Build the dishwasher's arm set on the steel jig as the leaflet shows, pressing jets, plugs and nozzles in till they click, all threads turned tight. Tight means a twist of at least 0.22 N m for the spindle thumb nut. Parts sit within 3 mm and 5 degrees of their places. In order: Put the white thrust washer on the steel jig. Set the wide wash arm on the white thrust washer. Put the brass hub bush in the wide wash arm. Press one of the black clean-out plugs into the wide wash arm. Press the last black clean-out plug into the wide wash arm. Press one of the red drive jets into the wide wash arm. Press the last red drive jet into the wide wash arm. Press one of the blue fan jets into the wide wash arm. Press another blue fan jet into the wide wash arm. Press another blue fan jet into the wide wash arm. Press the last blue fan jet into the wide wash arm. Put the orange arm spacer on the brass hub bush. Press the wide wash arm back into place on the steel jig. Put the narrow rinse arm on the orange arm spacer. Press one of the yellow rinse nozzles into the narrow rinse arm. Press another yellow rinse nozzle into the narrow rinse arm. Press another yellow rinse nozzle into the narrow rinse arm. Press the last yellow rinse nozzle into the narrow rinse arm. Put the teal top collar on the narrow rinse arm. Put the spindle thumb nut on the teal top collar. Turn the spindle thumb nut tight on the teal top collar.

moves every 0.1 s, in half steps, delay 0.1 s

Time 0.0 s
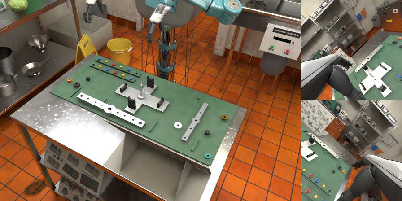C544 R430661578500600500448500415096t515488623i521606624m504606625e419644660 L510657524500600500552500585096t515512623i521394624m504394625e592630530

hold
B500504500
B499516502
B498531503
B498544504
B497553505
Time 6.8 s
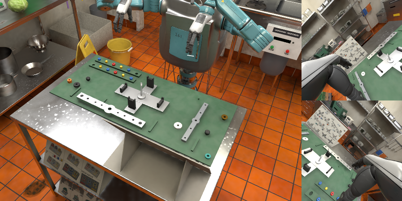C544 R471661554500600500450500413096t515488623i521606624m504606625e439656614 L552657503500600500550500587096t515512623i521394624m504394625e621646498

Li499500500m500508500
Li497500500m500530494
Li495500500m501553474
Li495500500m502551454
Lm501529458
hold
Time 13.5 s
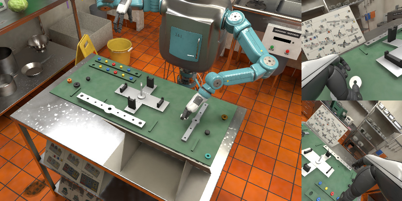C544 R471661554500600500450500413096t515488623i521606624m504606625e439656614 L547736469469593518550500587030t516485607i516422608m506457575e644688504

hold
hold
hold
L500514500
L500526500
L500530500
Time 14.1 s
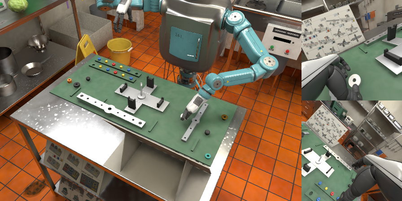C544 R471661554500600500450500413096t515488623i521606624m504606625e439656614 L547738470469593518550500587030t516485607i516422608m506457575e644688505

L500524500
L500520498
L500516498
hold
hold
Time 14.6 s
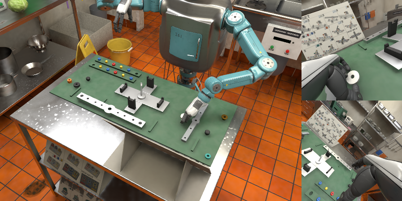C544 R471661554500600500450500413096t515488623i521606624m504606625e439656614 L547742470469593518550500587030t516485607i516422608m506457575e643690505

hold
L500506502t500495500i501505500
L500502502
Li501505500
Lt500496500i500505500
Lt500496500i500505500
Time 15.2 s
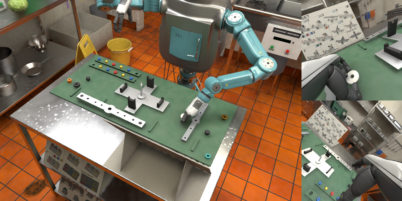C544 R471661554500600500450500413096t515488623i521606624m504606625e439656614 L547742470469593518550500587024t517481607i517427608m506457575e643690505

Li500505500
Lt500501500i500501500
Lt500498499i501504498m500500498
Lt500493497i501508496m501500497
Lt500489497i502511496m501500497
Lt500492498i501508497m500500497
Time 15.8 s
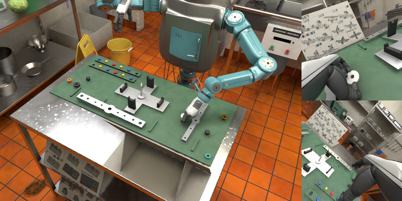C544 R471661554500600500450500413096t515488623i521606624m504606625e439656614 L547742470469593518550500587020t517479606i517431607m506457573e643690505

L495490503t500497499i501504499m500500497
L486474507m500500497
L465456519m500500497
L437442538m500500497e455490480
L415438551e432490475
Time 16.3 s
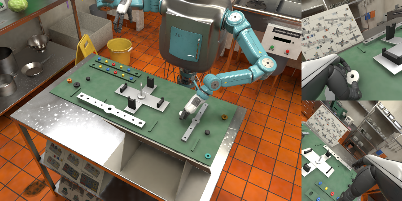C544 R471661554500600500450500413096t515488623i521606624m504606625e439656614 L544737472469593518550500587019t517478607i517430608m506456568e642690504

L404438557t499498499m500500497e415492476
L399442560t499497499i500506498m500500497e404494481
L397442562t500496498i501507497e394490488
L397446562t500494498i501508497m500499498e391486493
L397450562t500493497i502509496e387482500
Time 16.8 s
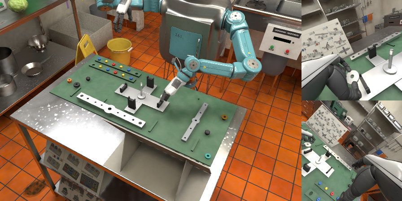C544 R471661554500600500450500413096t515488623i521606624m504606625e439656614 L519722487469593518550500587019t517478607i517430608m506456564e619687499

L402458559t500492497i502510496m500499499e392482510
L411466553t500491497i502511495e404482516
L432482543e429488518
L457500528
L479508512
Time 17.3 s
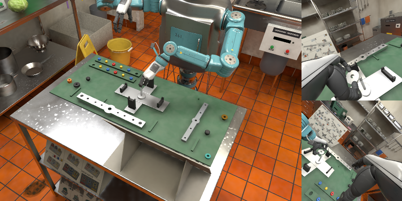C544 R471661554500600500450500413096t515488623i521606624m504606625e439656614 L494712501469593518550500587020t517478607i517430608m506455562e593683501

L493506505t500495498i501507497
Lt499498499i500504499
L500500500
Li500505498
Lt500498499i501505498
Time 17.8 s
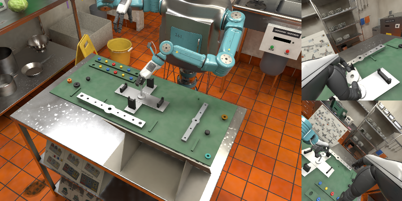C544 R471661554500600500450500413096t515488623i521606624m504606625e439656614 L492713503469593518550500587020t517478607i517430608m506455562e590683503

hold
hold
L502504500
L504510501
L504512501
L500512500
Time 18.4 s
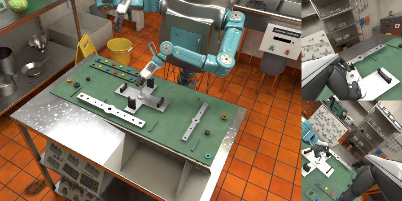C544 R471661554500600500450500413096t515488623i521606624m504606625e439656614 L492714503469593518550500587020t517478607i517430608m506455562e591684503

L500512500
L500512502
L500510500t500497498i501506498
Lt499498499i500505499
L500500500
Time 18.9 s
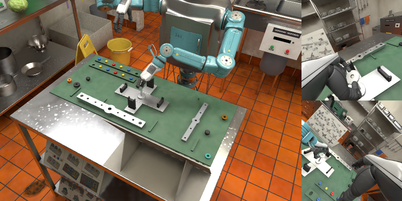C544 R471661554500600500450500413096t515488623i521606624m504606625e439656614 L492716503469593518550500587020t517478607i517430608m506455562e591686503

hold
Li501505498
L500512500
L500530500
L500546500
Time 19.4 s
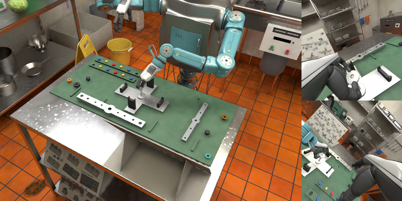C544 R471661554500600500450500413096t515488623i521606624m504606625e439656614 L492717503469593518550500587020t517478607i517430608m506455562e591686503

L500558500
L500560500
L500556500e505522507
L500546500
L500532500
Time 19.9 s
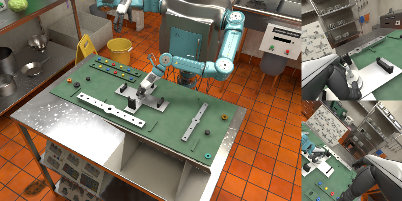C544 R471661554500600500450500413096t515488623i521606624m504606625e439656614 L492731503469593518550500587020t517478607i517430608m506455562e592693505

L500520500
hold
L500502500
hold
hold
R494510478t500505501i500495501m500494500e502494498 L500502500t500499499i500502499
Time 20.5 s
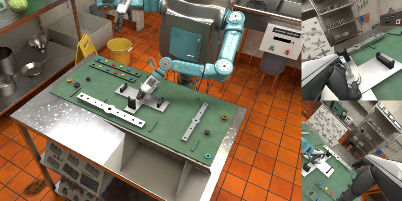C544 R471661554500600500450500413096t515488623i521606624m504606625e439656614 L492736503469593518550500587020t517478607i517430608m506455562e593695506

R490522453t500511501i500489501m500489500e501496496 Lt500501500i500501500
R483544427t500511501i500488501m500488500e503490495 Li500499500
R478566409t500504501i500497500m500501500e503500488 L500500498t500502500i500499500
R476578401500500502500t500512501i500493501m500497500e507514469 L505486497t500503500i500498500
R477584397t500502500i500499500 L515472495t499503500i500497500
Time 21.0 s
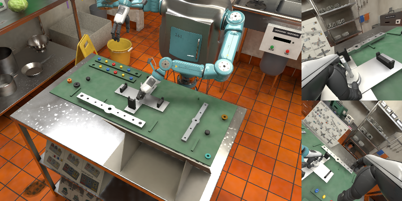C544 R468669540500600501450501413081t515499625i521594626m504596625e439655612 L492736503469593518550500587022t517479607i517429608m506455562e593695506

R477586397t500501499i500497500 L547470483t499505501i499494500m500501504
R477588399t500498499i500502499m500499500 L582478472498500498500t499503500m500501506
R478588401498500502500t500515500i500491500m500494500 L608486462497500495500t500501500m500500507e600482474
R478588401497500503500t500501500i500499500m500498500 L621490458497500493500m500500506e613476479
R478590401t500508500i500495500m500496500 L626494455498500491500m500500506e617476488
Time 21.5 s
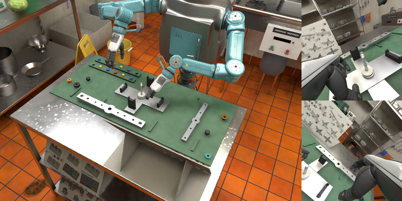C544 R461692514499600501450501413071t515505625i521590626m504592625e444664598 L508730497470594516549501587029t516484607i516423608m506456568e607692501

R478592401500500502500t500493500i500503500m499500500 L626496455496500491500e617476498
R478594403500500502500m499500500 L628498456494500489500e615472508
R479592408m500501500 L628500456494500489500e613470518
R483586419t500498499 L628502458496502489500e611466526
R486574434 L626502457496502489500
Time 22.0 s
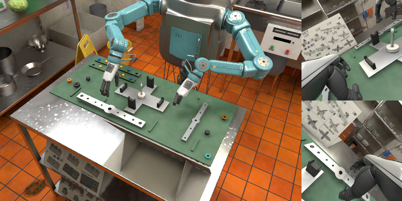C544 R455716488498600502450501413071t515504625i521590626m503590625e456673581 L542729486478597512549501587029t516484607i516423608m506456574e638685502

R491558457 L626502455496500491500
R497542477 L626506455496500491500
R500524492498500502500 L626508457496500491500
L624510457496500491500
R498500500 L610512462
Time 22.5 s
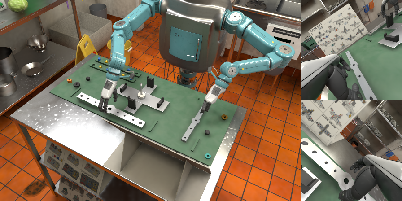C544 R453729478498600501450500413072t515503624i521590626m504591625e466678572 L576731474486599508550500587029t516484607i516423608m506456574e664676514

L593516469499500496500
L560520478
L532522486
L513516495
hold
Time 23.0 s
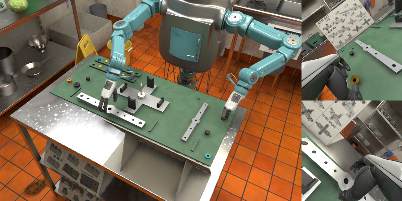C544 R453729478497600501450499413072t515503624i521590626m504591625e466678572 L596735467489599506550500587029t516484607i516423608m506456574e674671522

hold
hold
hold
hold
R500516500t500504500i500499499m500497500
R500532500t500507500i500497499m500495500
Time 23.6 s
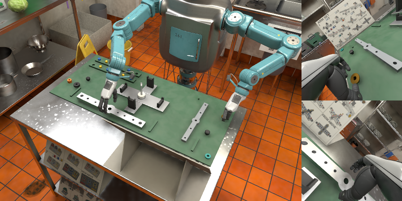C544 R453729478497600501450499413071t515503624i521590626m504590625e466678572 L597736467489599506550500587029t516484607i516423608m506456574e674671523

R500536500i500496500m500495500
R500528500t500506500i500494500m500495500
R500514498t500505500i500494500m500495500
R500506500t500504500i500495500m500495500
Rt500499500i500495500m500495500
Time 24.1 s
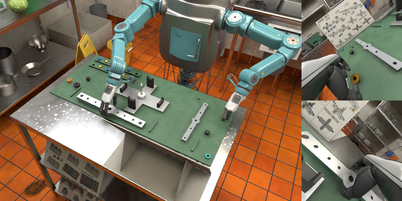C544 R453736478497600501450500413055t515512624i521582625m504583625e468682571 L597736467489599506550500587029t516484607i516423608m506456574e674671522

Rt500499500i500495500m500495500
R500500500i500495500m500495500
Rt500506500i500497500m500499500
Rt501517499i500492499m500497499
Rt501527496i499486498m500493498
Rt501527495i499485497m500492498
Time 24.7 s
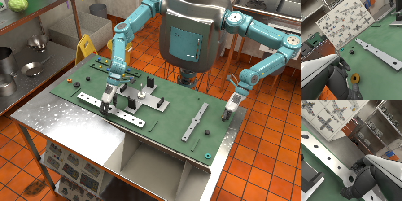C544 R453736478497600501450500413050t516513624i521578625m504579626e468682572 L597736467489599506550500587029t516484607i516423608m506456574e674671522

Rt501527494i499482496m501489497
Rt501527494
R500486500
R502460500
R515428507
R536398522
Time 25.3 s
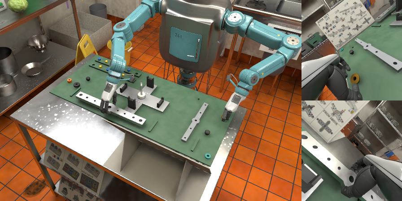C544 R454732478497600501450500413047t515515624i521577625m504578625e467680572 L597736466489599506550500587029t516484607i516423608m506456574e674671522

R560394537500500498500
R581410552e463464531
R597434562501500496500
R606454568
R605468565501500496500
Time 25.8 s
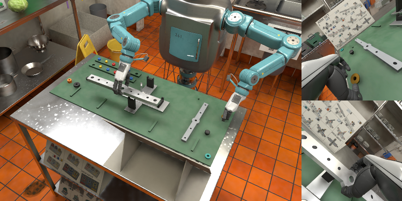C544 R473710490499600500450500413047t515515624i521576625m504578625e458672578 L597736467489599506550500587029t516484607i516423608m506456574e674671523

R593482561
R574494548
R551502531
R527504516
R511502506
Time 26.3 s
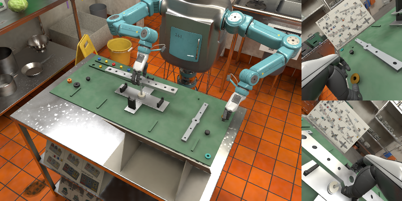C544 R492708503500600500450500413047t515515624i521576625m504578625e457673579 L597736467489599506550500587029t516484607i516423608m506456574e674671523

hold
hold
hold
hold
R502498498502504500500
R503500497504508501500
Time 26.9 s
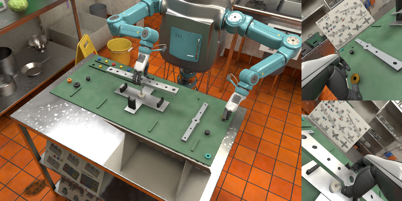C544 R493708503500600501450501413047t515515624i521576625m504578625e458674579 L597736467489599506550500587029t516484607i516423608m506456574e674671522

R503502497503508503500e508494491
R500508498
R500518500500500500500
R500530500
R500542500
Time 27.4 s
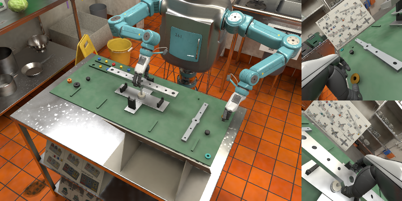C544 R493712503500600503447502415047t515515624i521576625m504578625e459674577 L597736467489599506550500587029t516484607i516423608m506456574e674671522

R500550500
R500550502e499518506
R500542502
R500528500
R500516500
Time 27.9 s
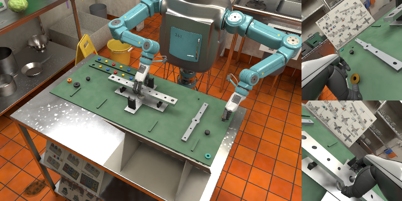C544 R493725503499600503447502415047t515515624i521576625m504578625e459680579 L597736467489599506550500587029t516484607i516423608m506456574e674671522

hold
R500500500
hold
hold
hold
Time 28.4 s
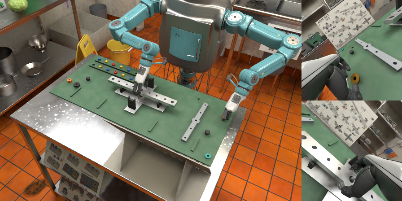C544 R493726502500600503447502415047t515515624i521576625m504578625e459681579 L597736467489599506550500587029t516484607i516423608m506456574e674671522

R502498502
R502500502502502502500
R500506500
R500510500500500500500t503527494i499483497m500489498
R500510500
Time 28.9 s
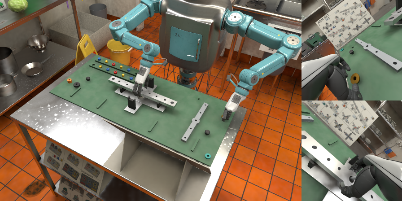C544 R493727503499600503446502416047t515515624i521576625m504578625e460682579 L597736467489599506550500587029t516484607i516423608m506456574e674671522

R500508500
R500504500
hold
hold
L500510500498498500500t501495500i501505500
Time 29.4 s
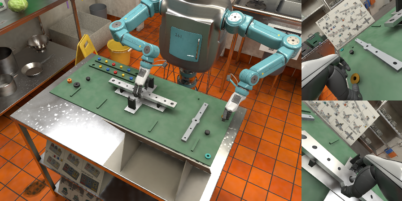C544 R493729503499600503446502416047t516515624i521576625m503578626e460683579 L597736467489599506550500587029t516484607i516423608m506456574e674671522

L500520502
R500500500 L500522502t501495500i501505500
L500516500i500505500
L500510500i500505500
Lt500499500i501505500
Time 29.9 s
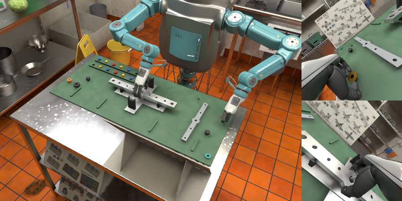C544 R493729503499600503446502416047t516515624i521576625m503578626e460683579 L597740467490599505549500587020t517478607i517430608m506456574e674672522

Lt500498500i501505500
Lt500496500i501505500
Li499500500
Lt500498499i500502499
Lt500494497i501507496m500500497
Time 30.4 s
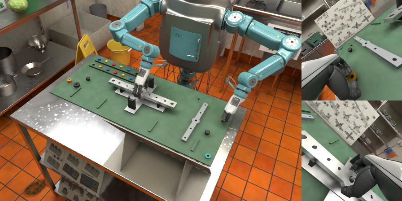C544 R493729503499600503446502416047t516515624i521576625m503578626e460683579 L597740467490599506549500587015t517475607i517434608m506456574e674672522

Lt500491496i502511495
Lt501490496i502511495m500500497
Rt501527494 Lt501489496i502512495m500500497
Lm500500497
R500502500t500514498i500492499m501495499 L493492503m500500497
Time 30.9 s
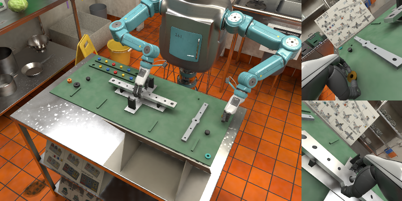C544 R493729503499600503446502416047t516515624i521576625m503578626e460683579 L597740467490599505549500587013t517473606i518435607m506456570e674672522

Rt501500500i500499500m500499500 L484476507m500500497
R500504502t500499500i500501500m500501500 L458464514
Rt500499500i500502500m500502500 L423458526m500500497
Rt500499500i500502500m500502500 L396456535e449518452
Rt500498500i500502500m500503500 L385456539e431520442
